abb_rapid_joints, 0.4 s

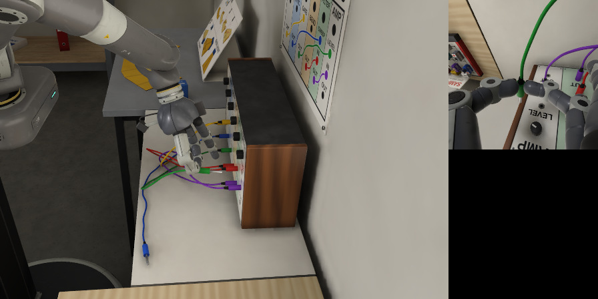R joints 58 53 70 133 -122 76 -28, 535 -70 173, 33 -32 -89, 14 95 -29, 6, tips 0 -19 159, 30 99 174, 0 11 161, -30 98 175. Torso joints 840. Camera 563 -949 835, 3 82 -57, 100 -2 3
MoveAbsJ [57.6,53.5,70.5,133.0,-122.5,76.3,-28.2], vmax, fine, tool0;
g_MoveTo 5.7;
Set_thumb [0.0,-18.5,158.7];
Set_index [30.3,99.4,174.2];
Set_middle [0.0,10.5,160.8];
Set_ring [-30.3,97.6,174.7];
Set_torso [839.9];

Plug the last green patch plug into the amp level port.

MoveAbsJ [51.3,55.8,65.3,130.3,-127.8,73.7,-33.7], vmax, fine, tool0;
g_MoveTo 0.0;
Set_thumb [0.0,-2.5,148.7];
Set_index [30.3,95.3,175.9];
Set_middle [0.0,-13.0,144.3];
Set_ring [-30.3,95.3,175.6];
Set_torso [840.9];
